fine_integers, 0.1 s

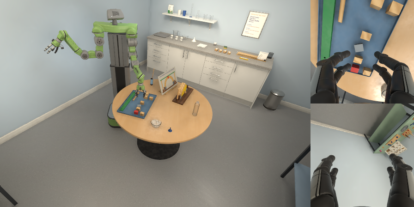R 268 -713 562, 24 -66 -71, 94 -3 34, 126, tips 18 -74 147, 18 74 147, -18 74 147, -18 -74 147. L 536 324 178, -1 0 -100, 5 100 0, 57, tips 18 36 146, 18 -37 147, -18 -37 147, -18 36 146. Base. Camera 2187 389 1332, -79 6 -61, 3 100 6
26769,-71260,56239,18186,15464,-3414,12610,1842,-7388,14666,1842,7368,14672,-1842,7368,14672,-1842,-7370,14671,53552,32361,17760,-716,-31323,-18,5693,1834,3609,14638,1842,-3684,14685,-1842,-3679,14675,-1842,3600,14646,0,0,0

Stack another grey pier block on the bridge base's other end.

26744,-71205,56272,18183,15459,-3415,12610,1842,-7381,14669,1842,7362,14675,-1842,7362,14674,-1842,-7362,14674,54016,31522,12815,515,-31404,-38,5756,1834,3619,14639,1842,-3766,14641,-1842,-3675,14681,-1842,3585,14650,2,-8,-1
